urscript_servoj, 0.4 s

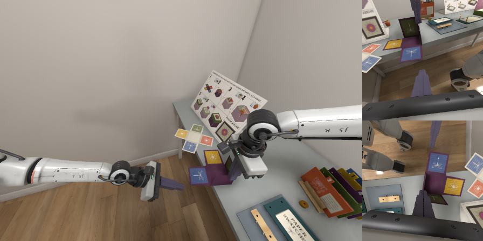R joints 109 37 -121 117 -84 67 -26, 384 -154 858, -2 0 -100, 98 19 -2, 0. L joints 59 54 -104 114 -96 14 -34, 358 39 755, 15 -77 -62, -98 -19 1, 0. Torso joints 337. Base. Camera 154 11 1315, 75 10 -65, 13 -99 0
servoj([1.8971, 0.6472, -2.1061, 2.0432, -1.4619, 1.1685, -0.4618]) # right
rq_move(255) # right
servoj([1.0376, 0.9496, -1.8235, 1.9907, -1.6752, 0.2419, -0.5889]) # left
rq_move(255) # left
set_torso([0.337])
set_base([0.000, 0.000, 0.0000])

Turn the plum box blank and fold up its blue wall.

servoj([1.8979, 0.6465, -2.1063, 2.0437, -1.4618, 1.1684, -0.4581]) # right
servoj([1.0111, 0.9017, -1.7847, 1.9854, -1.8467, 0.2650, -0.4166]) # left
set_base([0.000, 0.000, -0.0001])
